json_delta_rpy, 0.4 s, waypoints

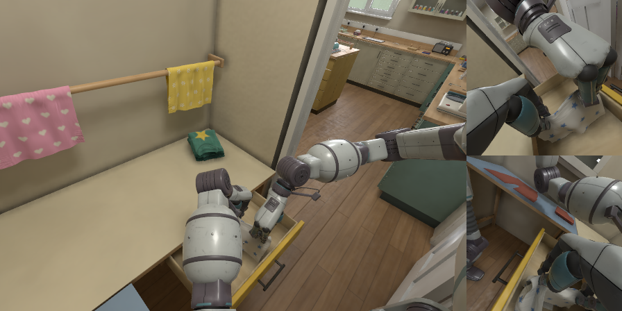R 384 -51 833, -1 1 -100, 4 100 1, 0, tips 20 47 154, 30 64 155, 4 59 153. L 509 -56 828, 0 0 -100, 4 100 0, 0, tips 21 -47 154, 31 -64 155, 6 -61 153. Base. Camera 225 414 1526, 46 -64 -61, -75 -65 12

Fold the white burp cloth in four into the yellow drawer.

{"right": {"position": {"x": 1.3, "y": 36.5, "z": -13.1}, "thumb": {"thumb_x": 5.9, "thumb_y": 39.5, "thumb_z": -19.2}, "index": {"index_x": -2.1, "index_y": -29.1, "index_z": -14.0}, "middle": {"middle_x": 3.0, "middle_y": -9.7, "middle_z": -5.3}}, "left": {"position": {"x": 1.1, "y": 35.9, "z": -12.4}, "rotation": {"roll": -0.1, "pitch": 0.0, "yaw": 0.0}, "thumb": {"thumb_x": 5.5, "thumb_y": -40.1, "thumb_z": -18.8}, "index": {"index_x": -3.1, "index_y": 28.6, "index_z": -14.2}, "middle": {"middle_x": 0.7, "middle_y": 8.9, "middle_z": -5.0}}, "base": {"forward": -0.1, "left": 0.0, "turn_left": 0.0}}
